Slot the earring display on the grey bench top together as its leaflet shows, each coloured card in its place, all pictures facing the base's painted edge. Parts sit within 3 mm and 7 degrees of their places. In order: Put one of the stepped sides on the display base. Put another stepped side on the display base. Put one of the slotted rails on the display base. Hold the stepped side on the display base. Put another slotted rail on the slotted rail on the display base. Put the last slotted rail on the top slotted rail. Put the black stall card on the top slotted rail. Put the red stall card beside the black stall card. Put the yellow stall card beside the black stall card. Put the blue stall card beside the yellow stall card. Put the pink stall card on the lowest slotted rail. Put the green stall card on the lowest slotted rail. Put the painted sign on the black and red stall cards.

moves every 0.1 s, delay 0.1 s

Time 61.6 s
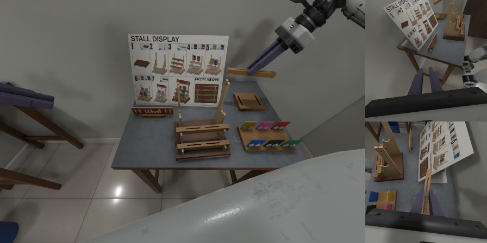C550 R563565365451587508515499599017e620528293 L394568325562570536550500413020e370546233 E483552

R450511507499493500500
R451512514500493501500e474496527
R451511515500494501500
R451507513501494500500
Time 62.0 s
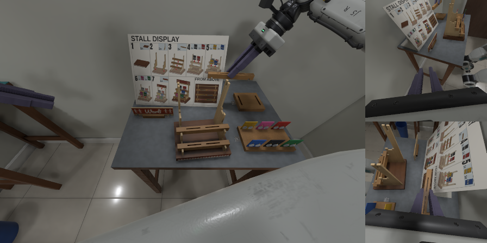C550 R544569367450587502505501600017e612527301 L394568325562570535550500413020e370546233 E483552

R449503507501493500500
R450498502501494500500
R455494497500495501500
R463491493500495501500
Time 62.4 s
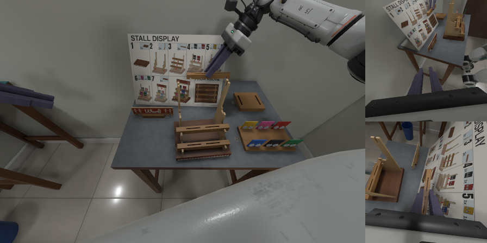C550 R522570371450587497495500600017e598526312 L394567325561570535550500413020e370546233 E483552

R474492492
R484493494501498500500
R493497497
hold
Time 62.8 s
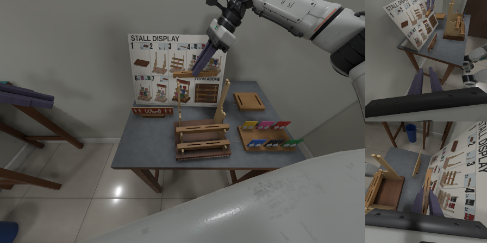C550 R510567368450587495490500599017e591524315 L394567325562570535550500413020e370546233 E483552

R500500500
hold
B499500499
B497500492
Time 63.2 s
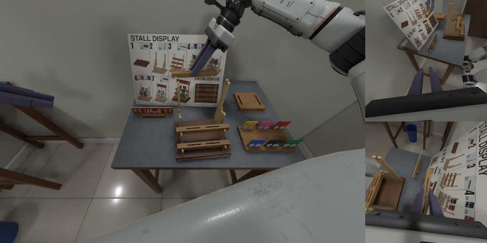C550 R509567368450587495489500599017e591524315 L394567325562570535550500413020e370546233 E483552

B492500480
R502500500 B486500465
L502499500 B480501452
R502499499 B476502442
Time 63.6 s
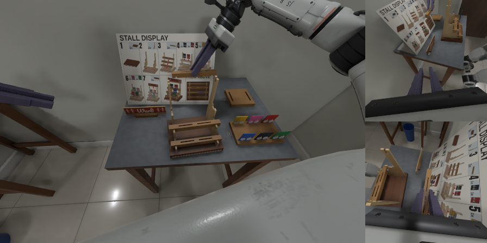C551 R510567368451587495489500599017e589524318 L394568325562570535550500413020e369546231 E483552

B473502434
L500500500 B471502429
R501500500 B471502428
B472502431
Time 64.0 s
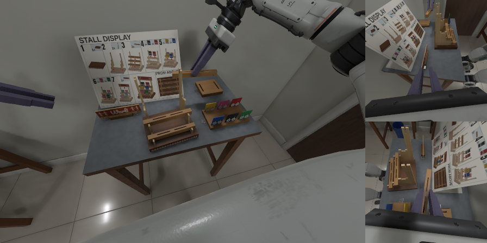C551 R510567368450587495490500599017e588524319 L394567325562570535550500413020e369546231 E483552

B474501436
B477501443
B481501453
R499500500 B487501466
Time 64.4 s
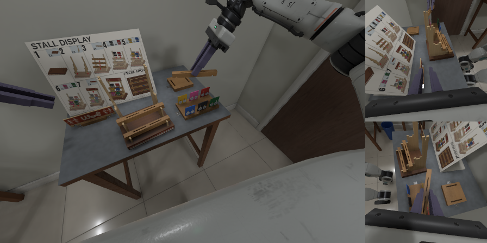C550 R510567368450586495490500599017e591525315 L394567325562571535550500413020e370546233 E483552

R498500500 B493500481
L498501500
R498500501
R499500500 L499500499
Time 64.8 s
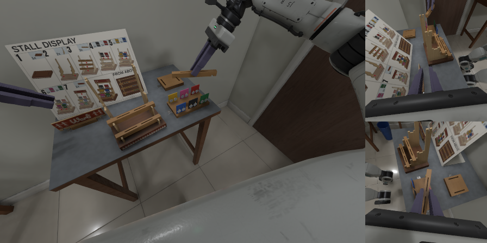C550 R510567368450587495490500599017e591524315 L394567325561571535550500413020e370546233 E483552

hold
hold
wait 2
E505497
E525489
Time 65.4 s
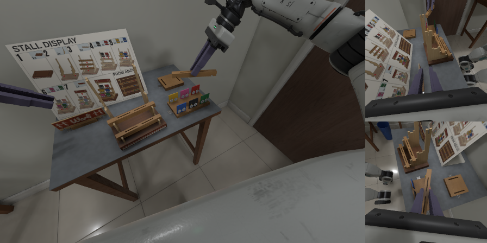C550 R509567368450587495489500599017e591524315 L394567325562570535550500413020e370546233 E483552

E550478
E567471
E563472
E541482
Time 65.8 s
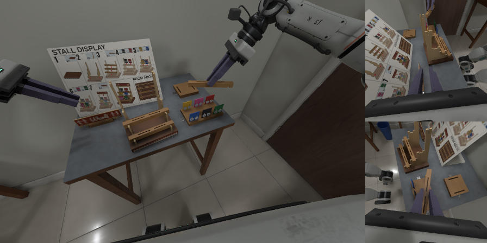C545 R537569361450587505510500599017e606526293 L415569343568570522531500405020e372548258 E495547

hold
hold
hold
hold
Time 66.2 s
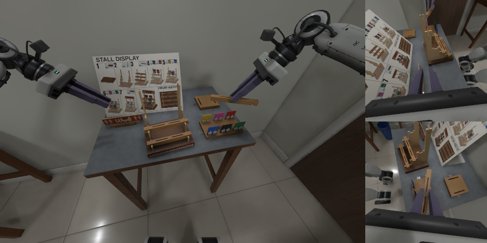C543 R550569356451587510520500598017e612527281 L427570351569570515521500402020e376549270 E501544

hold
hold
R496492499500498500500
R490485498500496500500
R476483496500494500500
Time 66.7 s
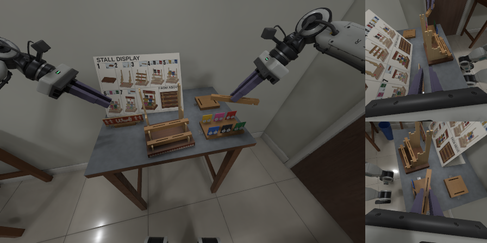C543 R549567356451587509518500598017e611527282 L427570351569570515521500402020e376549270 E501544

R463487494500493500500
R454492492500492500500
R451497492500491500500
R451501493500490501500
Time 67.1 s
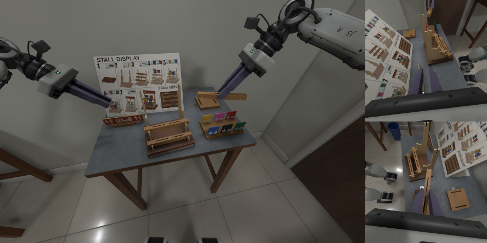C543 R533562353450587504507500600017e604524287 L427570351569570515521500402020e376549270 E501544

R451502493500491501500
R450502493500491500500
R450502495501491500500
R450502496501491501500e463495514
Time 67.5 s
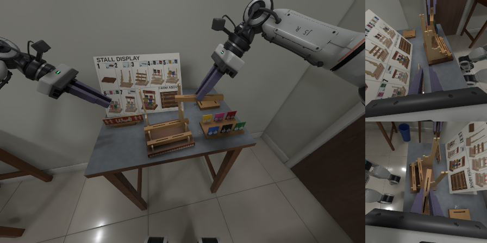C543 R508563350451587495491500600017e587523296 L427570351569570515521500402020e376549270 E501544

R451503497500491501500
R452505497500491500500
R454510497501491500500
R462515498501492500500
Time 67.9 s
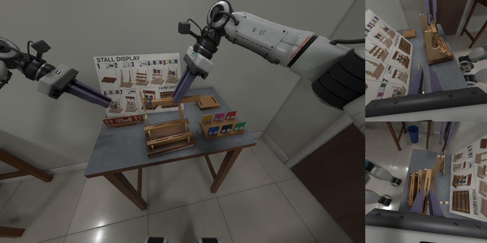C543 R489565349451587489478501598017e573522300 L427570351569570515521500402020e376549270 E501544

R473520499500494501500
R485519499500496501500
R494514500501497500500
R499507500
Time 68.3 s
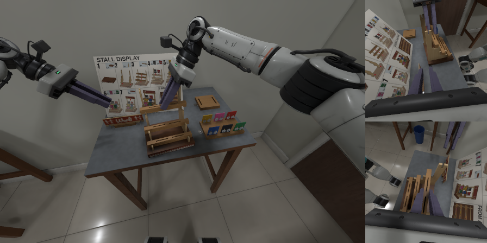C543 R479573348452586485470500595017e560526302 L427570351569570515521500402020e376549270 E501544

R500502500500500500500
hold
hold
R500501500
R501503500
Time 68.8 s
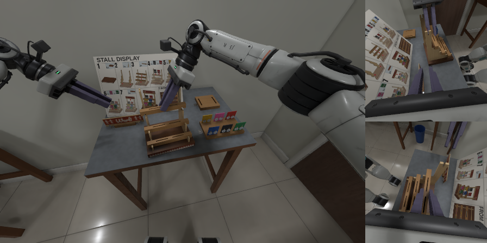C543 R479574348452586485469500595017e560527302 L427570351569570515521500402020e376549270 E501544

R501504500
R500504501
R500505500
R500506500
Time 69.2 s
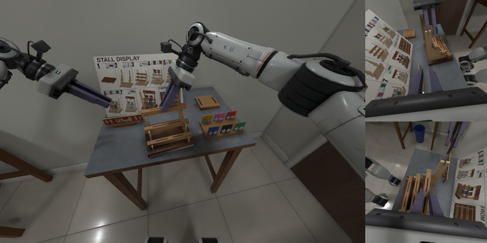C543 R479576348452587485469500595017e560528302 L427570351569570515521500402020e376549270 E501544

R500505500
R500504500
hold
R500501500
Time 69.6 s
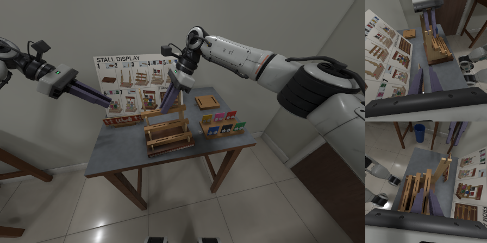C543 R479578348452587485469500595017e560529302 L427570351569570515521500402020e376549270 E501544

hold
hold
R500501500
R500503500500500500510
R500503500500500500508
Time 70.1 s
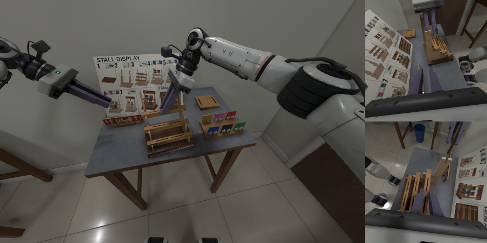C543 R479579348452587485469500595017e560530302 L427570351569570515521500402020e376549270 E501544

hold
hold
hold
hold
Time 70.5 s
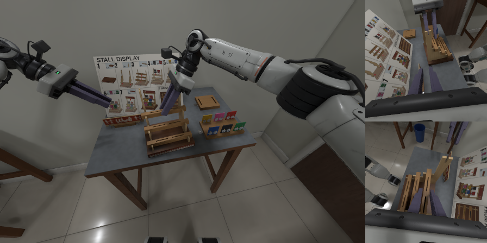C543 R479579348452587485469500595025e560530302 L427570351569570515521500402020e376549270 E501544

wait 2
R500491500500501500500
R500481501500502500500
R501473501501508502500
R502471501501514503528
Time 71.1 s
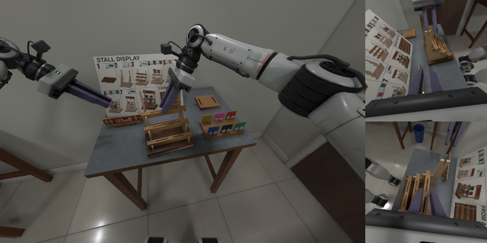C543 R479574348451586486472500596025e563526302 L427570351569570515521500402020e376549270 E501544

R509470501502517503500
R515472500502517503500
R523480498502518504500
R529490497501518504500
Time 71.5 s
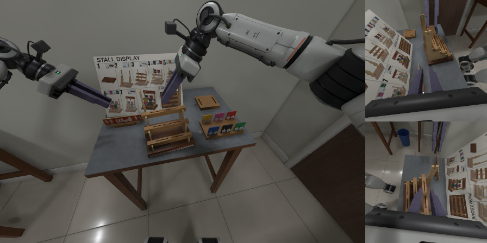C543 R483563349447585500494496600025e574522300 L427570351570570515521500402020e376549270 E501544

R532500496501518504500
R532506496501517503500
R531510495501517503500e540499479
R531511495502518503500
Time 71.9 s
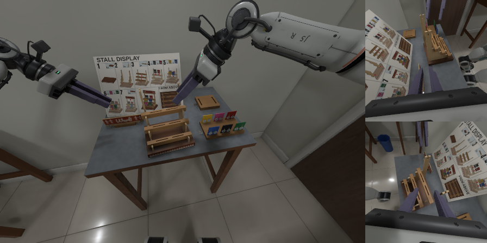C543 R496561347444581518522493597053e594521293 L427570351570570515521500402020e376549270 E501544

R532512495502518503500
R532512496501517503500
R532512496501517503500
R532512496501518504500
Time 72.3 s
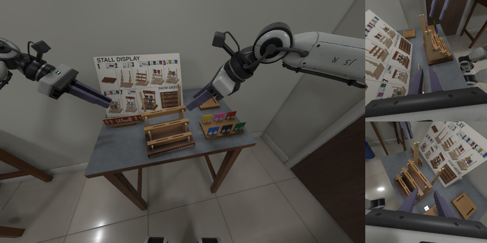C543 R512567345448577537551492586053e612522280 L427570351570570515521500402020e376549270 E501544

R532511496502518504500
R533512496502518503500
R533512496501518503500
R533513496501518503500
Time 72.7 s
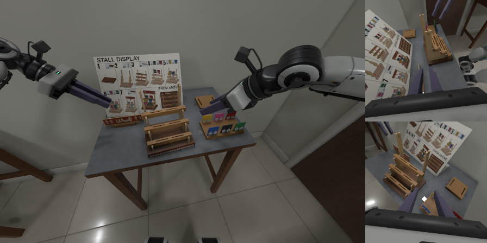C543 R524571343455573552570493571053e620524272 L427570351570570515521500402020e376549270 E501544

R533514496501518503500e515507479
R532515497502518503500
R531517498502518503500
R529521500501518503500
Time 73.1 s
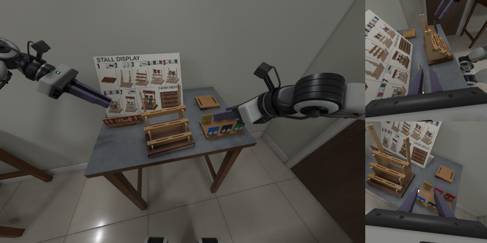C543 R540578341469569565589496546053e628530261 L427570351570570515521500402020e376549270 E501544

R522522503501516503500
R515522504501514502500
R508517504501510501500
R502511504501506501500
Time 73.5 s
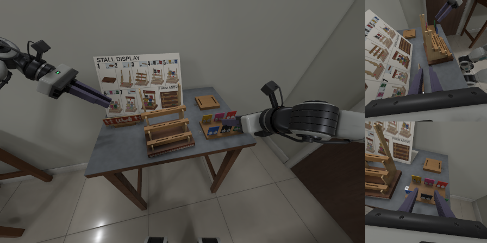C543 R548586342481567572596499526053e628534260 L427570351569570515521500402020e376549270 E501544

hold
R500502500500501500500
hold
R500500500
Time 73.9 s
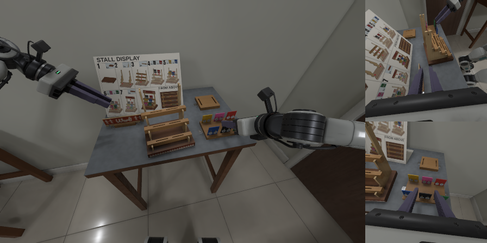C543 R549589343484566573598500521053e627535262 L427570351569570515521500402020e376549270 E501544

R500501501
R500508503
R499516505e497503505
R498521508e495504509
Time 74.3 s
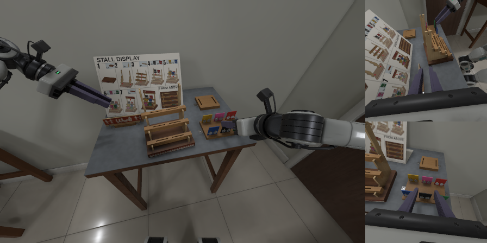C543 R549591344485566573598500521053e627536263 L427570351569570515521500402020e376549270 E501544

R498521509
R499517506
R499511504
hold
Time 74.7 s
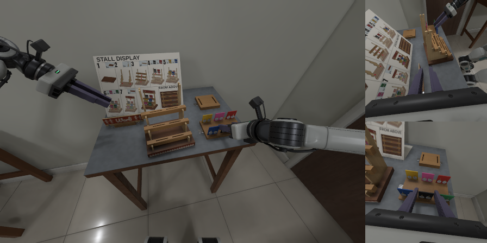C543 R548599347484566573598500521053e625538266 L427570351569570515521500402020e376549270 E501544

hold
hold
R500500500500500500483
hold
hold
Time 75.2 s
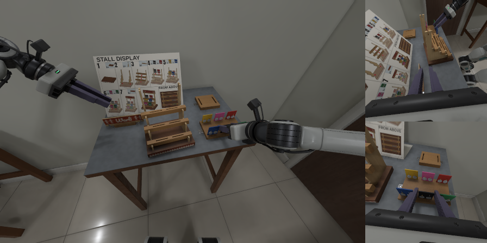C543 R548600348485566573598500521053e625539267 L427569351569570515521500402020e376549270 E501544

hold
hold
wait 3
R501489499
R501477499
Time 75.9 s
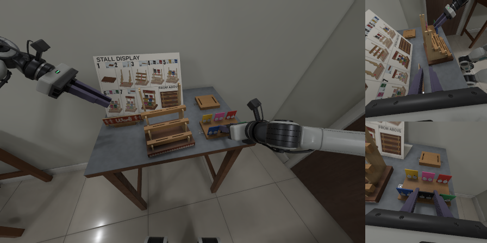C543 R548600348484566573598500521047e625539267 L427570351569570515521500402020e376549270 E501544

R500463498
R496454498e500478499
R485456498499499499500
R471462499
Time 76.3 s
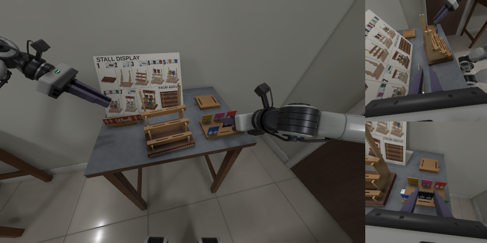C543 R548586347484566573598500521047e626532265 L427570351569570515521500402020e376549270 E501544

R459472500499499500500
R451480501499498500500
R447485501e460485538
R446488501500498500500e455484535
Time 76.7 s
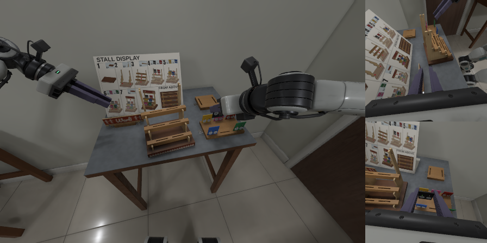C543 R531572347483568572597500523047e615525278 L427570351569570515521500402020e376549270 E501544

R446489501500498500500e455485530
R446488502499498500500
R446488502499498500500
R446489502499498500500
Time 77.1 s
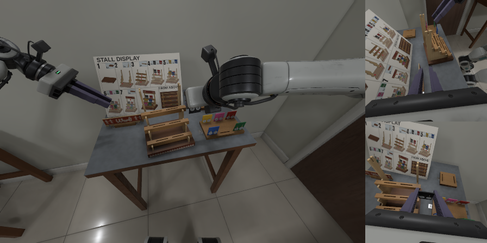C543 R508568347482568571597499525047e594519292 L427570351569570515521500402020e376549270 E501544

R446490502500498501500
R447492502500498501500e451493510
R452498502500498500500e456494506
R460505502500498500500
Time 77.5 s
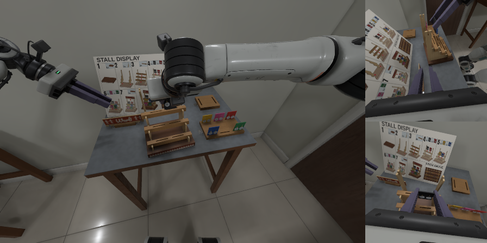C543 R484563348481570569596500527047e572515299 L427570351569571515521500402020e376549270 E501544

R474510502
R488512501500499501500
R497508500
hold
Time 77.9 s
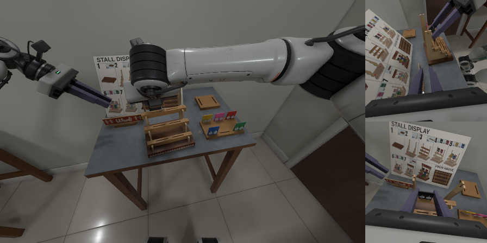C543 R472567349479570569596500529047e561517300 L427570351569570515521500402020e376549270 E501544

hold
hold
R501501501
R501502501499500499500
R501504501
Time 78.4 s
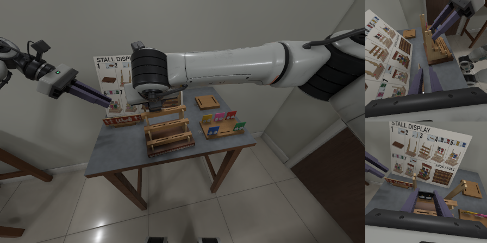C543 R472568349479570569596500529047e561517300 L427570351569570515521500402020e376549270 E501544

R500504500
R500503500
hold
hold
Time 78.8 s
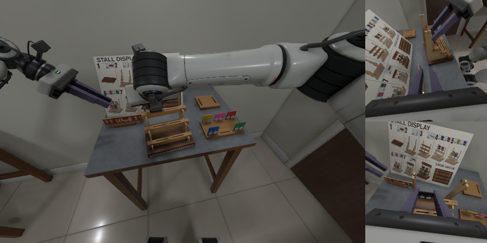C543 R472569349480570568596499529047e561518300 L427570351569570515521500402020e376549270 E501544

hold
R500502500501500501500
R500504500502500501500
R500505500
R500504500501500500510
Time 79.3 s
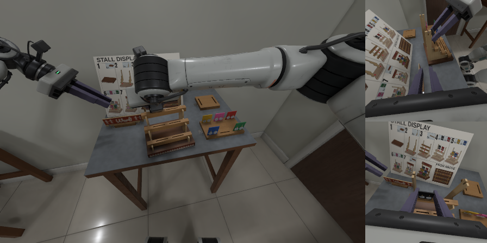C543 R472570349479569569596500529047e561519301 L427570351569570515521500402020e376549270 E501544

R500502500500500500506
hold
hold
hold
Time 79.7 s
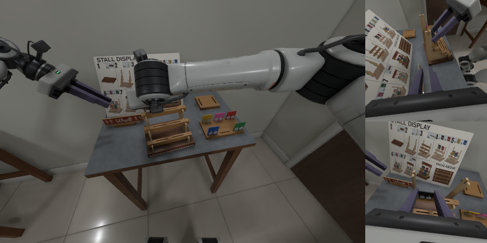C543 R472571349479569569596500529053e561519301 L427570351569570515521500402020e376549270 E501544

hold
hold
hold
hold
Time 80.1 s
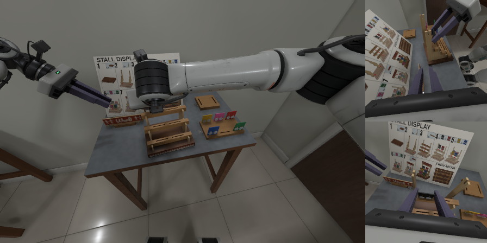C543 R472571349479569569596500529053e561519301 L427570351569570515521500402020e376549270 E501544

R501491497
R502483494
R503477492
R503475491
